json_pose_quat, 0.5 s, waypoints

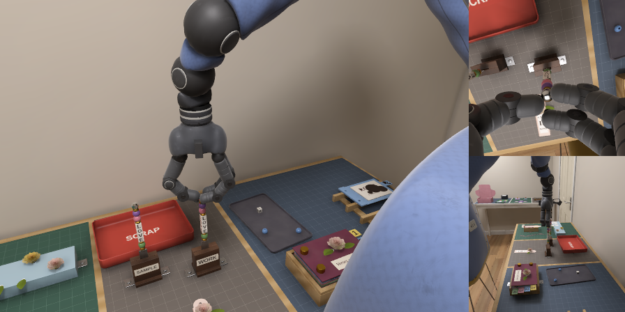R 527 112 204, -1 0 -100, -35 -94 0, 1, tips 0 -14 159, 15 13 161, -15 5 158. Camera -28 330 609, 78 -42 -46, -48 -88 -1
{"arm": {"position": [0.527, 0.112, 0.204], "rotation": [0.001, 0.984, -0.180, -0.003], "gripper": 0.001, "thumb": [0.000, -0.014, 0.159], "index": [0.015, 0.013, 0.161], "middle": [-0.015, 0.005, 0.158]}}

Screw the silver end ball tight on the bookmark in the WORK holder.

{"arm": {"position": [0.534, 0.117, 0.202], "rotation": [0.003, 0.793, -0.610, -0.002], "gripper": 0.000, "thumb": [0.000, -0.008, 0.155], "index": [0.015, 0.007, 0.157], "middle": [-0.015, 0.005, 0.157]}}
